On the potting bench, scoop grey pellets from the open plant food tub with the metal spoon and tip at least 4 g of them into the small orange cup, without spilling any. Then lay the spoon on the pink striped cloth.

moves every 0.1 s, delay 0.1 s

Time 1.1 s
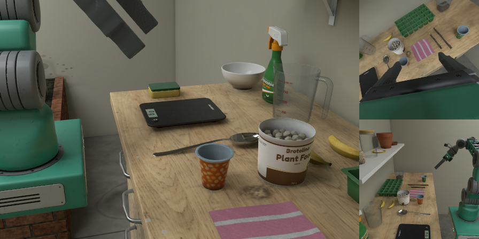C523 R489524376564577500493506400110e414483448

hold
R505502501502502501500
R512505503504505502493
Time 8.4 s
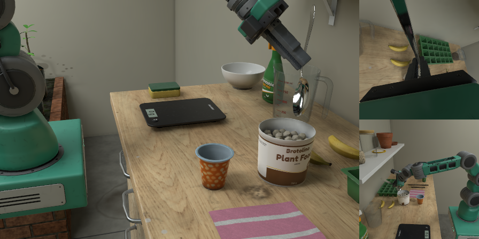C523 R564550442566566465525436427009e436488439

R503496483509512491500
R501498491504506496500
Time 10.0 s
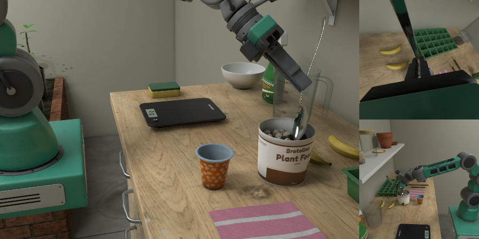C523 R563559431565565461499450414009e436489438

R493515500501500506500
R495514500502499509500
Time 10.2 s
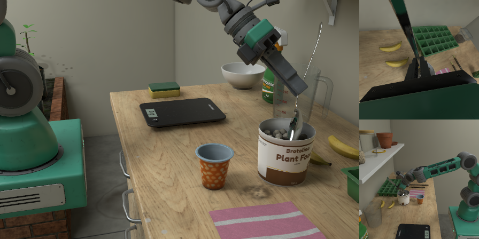C523 R561562431563567461500450414009e435489438

R499514500502496514500
R503513501503493520500
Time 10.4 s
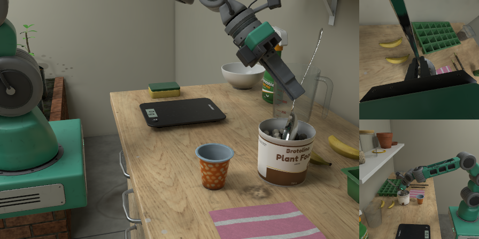C523 R560564431560570462503450413009e436489438

R505512503502490523500
R505511506500486523500
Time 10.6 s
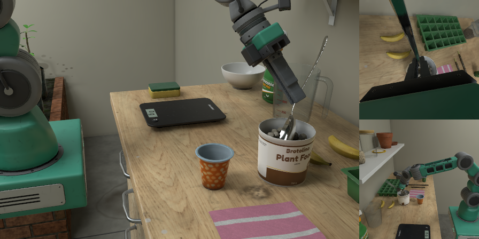C523 R560566431553577465513452413009e440489438

R502510508498482520500
R498508509496479518500
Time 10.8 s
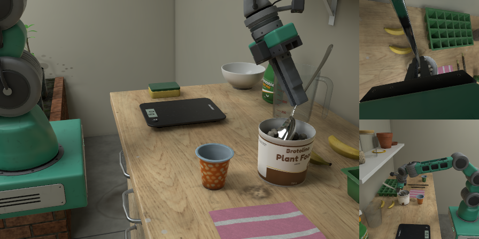C523 R562568433540587470533456416009e446490439

R495507510494477516500
R492507510493475513500
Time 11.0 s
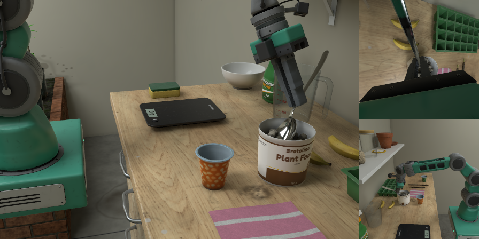C523 R561570435534590473550458424009e450491439

R491506509492474511500
R489506508492473510500
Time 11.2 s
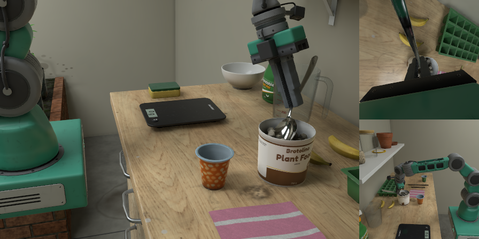C523 R560571437531591474566460437009e451492440

R488504508492473509500
R488502507492474508500
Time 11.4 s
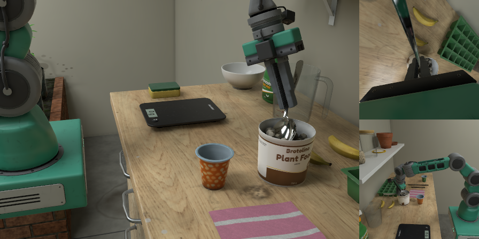C523 R557573439529592474579462453009e451491440

R487500506492473508500
R487499506492473509500
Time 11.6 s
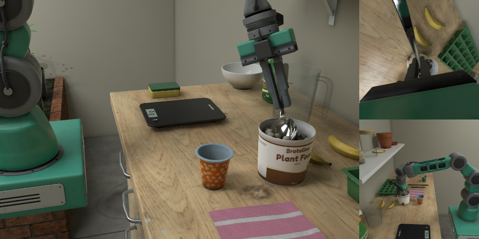C523 R555573440529592475589464471009e449490440

R487498505492473509500
R486496504491473509500
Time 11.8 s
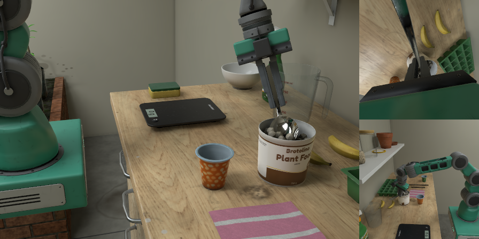C523 R553573441529593475593467486009e447489440

R485496501490473508500
R483496500490473507500
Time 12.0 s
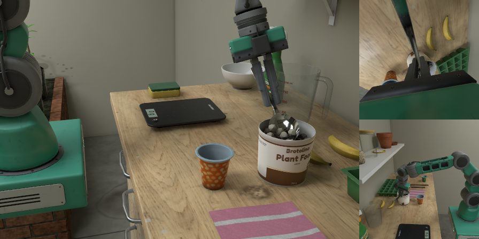C523 R550572442528593475596473506009e445488440

R483496498489474505500
R483495496488474505500
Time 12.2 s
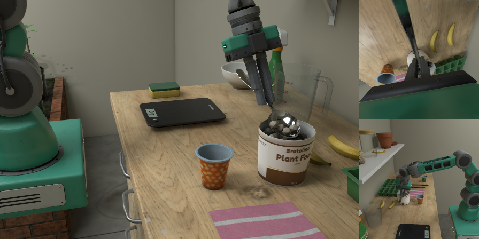C523 R546571442529592474593480531009e442487440

R484496494487475504500
R484496492486476503500
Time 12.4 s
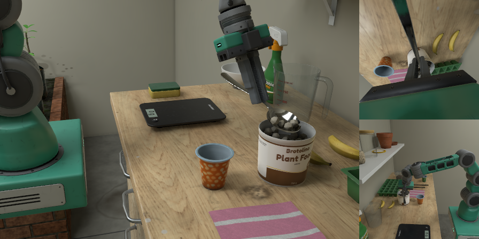C523 R543570441531591471586486549009e439485439

R485497490485477501500
R487497488483478500500
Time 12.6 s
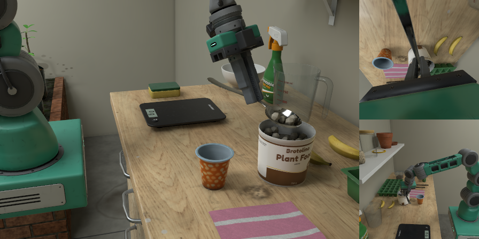C523 R539570439535588468577493564009e434484438

R490497489485482500500
R493497491489487500500
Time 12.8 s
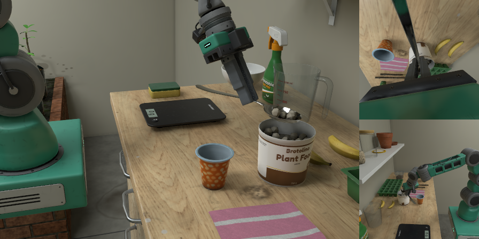C523 R537569437540584464566501575009e430483436

R496498495494493500500
R498499498497497500500
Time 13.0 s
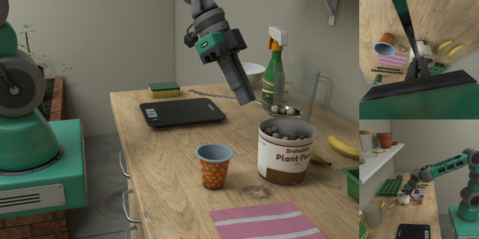C523 R535569435543582462559506580009e427483435

hold
hold
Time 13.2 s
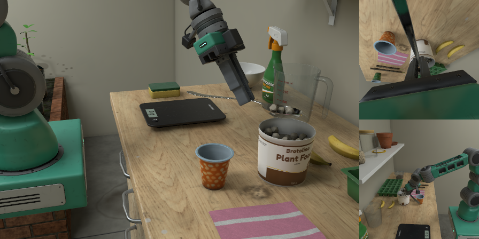C523 R535568435544581461558507581009e427482435

hold
hold
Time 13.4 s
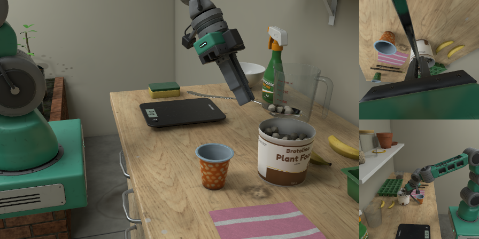C523 R535568435544581461558507581009e427482435

hold
hold
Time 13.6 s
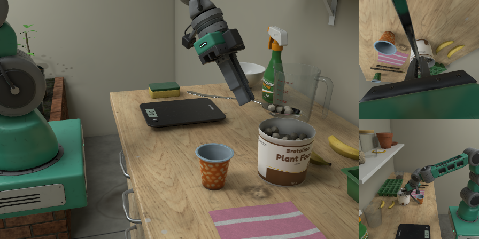C523 R535568435544581461558507581009e427482435

R499500500
R495500500500503500500
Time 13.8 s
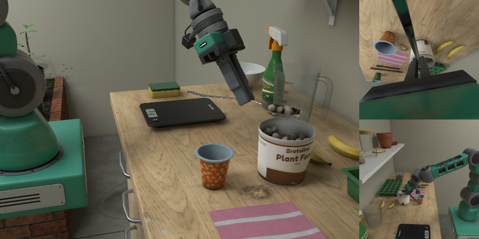C523 R535568435544581461558507581009e427482435

R489499501499506501500
R480499502499512503500
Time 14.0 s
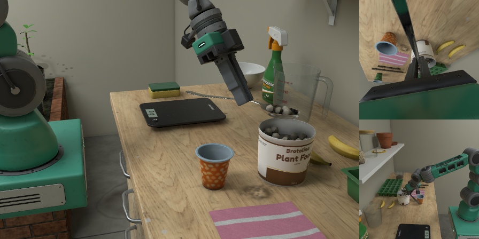C523 R534569435543581460561507579009e427482435

R471499503498517505500
R462499502498520507500
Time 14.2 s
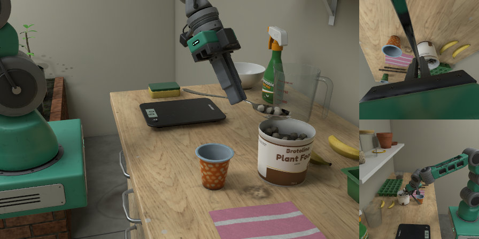C523 R529568436537582456567509573009e427483436

R458500501498520508500
R458501498499514510500
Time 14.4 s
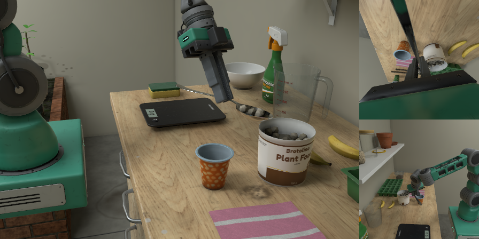C523 R521568436527583451576513564009e429483438

R462502496499504512500
R464504492501493514500
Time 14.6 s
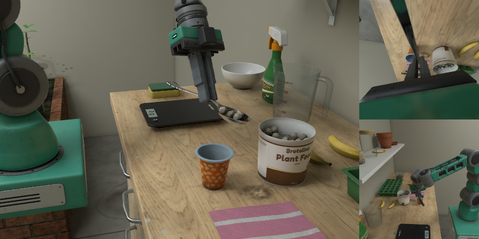C523 R513568436517584449580519557009e430483440

R466505489502485515500
R470503488503483514500
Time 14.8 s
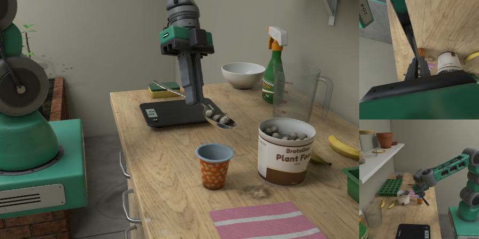C523 R506569434512586450573526563009e427482438

R476502489503484512500
R483502492502488509500
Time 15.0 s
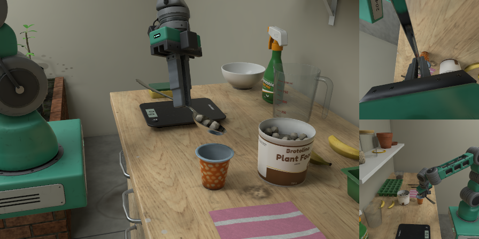C523 R500570432510588454562531572009e422481433

R489501495501493506500
R495500498501497503500
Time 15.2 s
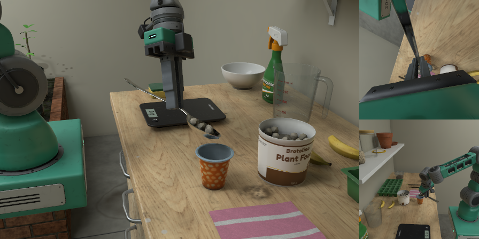C523 R497570430509589456555533577009e418481430

R499500499500499501500
hold
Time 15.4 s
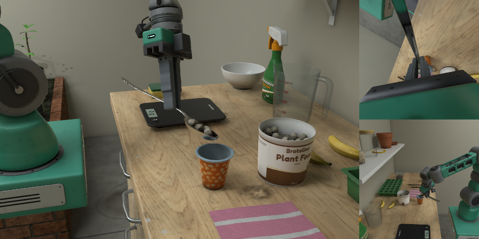C523 R497570430508590457553533578009e417481430

hold
hold
